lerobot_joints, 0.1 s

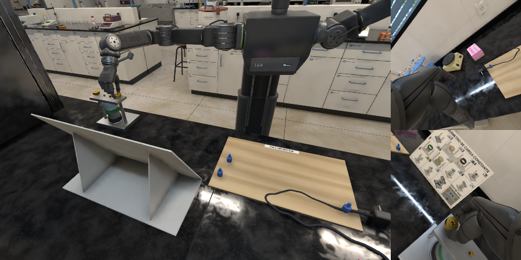R joints 95 118 -91 87 108 -63 -33, 288 -656 1063, 1 3 -100, 100 -3 0, 14, tips 12 20 104, 13 56 106, 6 38 59, -8 34 52, -18 34 47. L joints -5 118 28 121 100 -65 46, 443 290 1239, 0 0 -100, -100 0 0, 81, tips 13 10 103, 18 -89 104, 3 -90 105, -11 -90 102, -24 -88 86. Torso joints 772. Base. Camera 993 -233 1424, -79 -11 -60, -11 99 -5
{"right_j1.pos": 95.3, "right_j2.pos": 117.5, "right_j3.pos": -90.6, "right_j4.pos": 86.7, "right_j5.pos": 108.4, "right_j6.pos": -62.6, "right_j7.pos": -33.2, "right_grip.pos": 18, "right_thumb_x.pos": 12.0, "right_thumb_y.pos": 20.3, "right_thumb_z.pos": 104.5, "right_index_x.pos": 13.1, "right_index_y.pos": 56.3, "right_index_z.pos": 105.7, "right_middle_x.pos": 5.8, "right_middle_y.pos": 38.1, "right_middle_z.pos": 58.5, "right_ring_x.pos": -8.2, "right_ring_y.pos": 34.4, "right_ring_z.pos": 52.2, "right_little_x.pos": -18.4, "right_little_y.pos": 34.1, "right_little_z.pos": 46.7, "left_j1.pos": -5.0, "left_j2.pos": 118.2, "left_j3.pos": 28.0, "left_j4.pos": 121.4, "left_j5.pos": 99.7, "left_j6.pos": -65.0, "left_j7.pos": 45.8, "left_grip.pos": 100, "left_thumb_x.pos": 12.6, "left_thumb_y.pos": 10.3, "left_thumb_z.pos": 103.3, "left_index_x.pos": 17.7, "left_index_y.pos": -89.0, "left_index_z.pos": 104.3, "left_middle_x.pos": 3.4, "left_middle_y.pos": -89.5, "left_middle_z.pos": 105.3, "left_ring_x.pos": -10.6, "left_ring_y.pos": -90.1, "left_ring_z.pos": 102.1, "left_little_x.pos": -23.7, "left_little_y.pos": -87.9, "left_little_z.pos": 85.7, "t1.pos": 772.4, "forward.pos": 0.0, "left.pos": 0.0, "turn_left.pos": 0.0}

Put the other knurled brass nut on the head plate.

{"right_j1.pos": 95.2, "right_j2.pos": 117.6, "right_j3.pos": -90.5, "right_j4.pos": 86.9, "right_j5.pos": 108.3, "right_j6.pos": -62.7, "right_j7.pos": -33.0, "right_grip.pos": 22, "right_thumb_x.pos": 14.0, "right_thumb_y.pos": 16.3, "right_thumb_z.pos": 104.5, "right_index_x.pos": 12.1, "right_index_y.pos": 59.3, "right_index_z.pos": 105.7, "right_middle_x.pos": 5.8, "right_middle_y.pos": 38.1, "right_middle_z.pos": 57.8, "right_ring_x.pos": -8.2, "right_ring_y.pos": 34.4, "right_ring_z.pos": 52.3, "right_little_x.pos": -18.3, "right_little_y.pos": 34.1, "right_little_z.pos": 47.0, "left_j1.pos": -4.9, "left_j2.pos": 118.1, "left_j3.pos": 28.0, "left_j4.pos": 121.4, "left_j5.pos": 99.7, "left_j6.pos": -65.0, "left_j7.pos": 45.8, "left_grip.pos": 100, "left_thumb_x.pos": 12.6, "left_thumb_y.pos": 10.3, "left_thumb_z.pos": 103.3, "left_index_x.pos": 17.7, "left_index_y.pos": -89.0, "left_index_z.pos": 104.3, "left_middle_x.pos": 3.4, "left_middle_y.pos": -89.5, "left_middle_z.pos": 105.3, "left_ring_x.pos": -10.6, "left_ring_y.pos": -90.1, "left_ring_z.pos": 102.1, "left_little_x.pos": -23.7, "left_little_y.pos": -87.9, "left_little_z.pos": 85.7, "t1.pos": 772.4, "forward.pos": 0.0, "left.pos": 0.0, "turn_left.pos": 0.0}
